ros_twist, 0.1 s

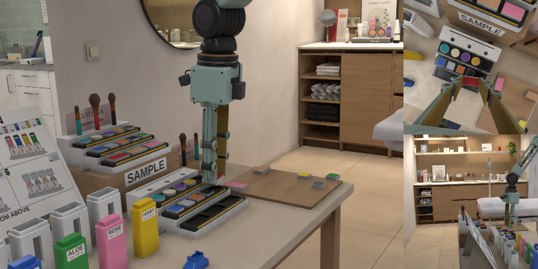R 717 -75 100, 7 2 -100, 25 -97 0, 51. Camera 93 798 455, 58 -77 -25, -81 -59 -5

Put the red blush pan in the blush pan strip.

twist: {linear: {x: -0.073, y: 0.252, z: -0.029}, angular: {x: 0.10, y: -0.04, z: -0.61}}
gripper: {position: 0.040}
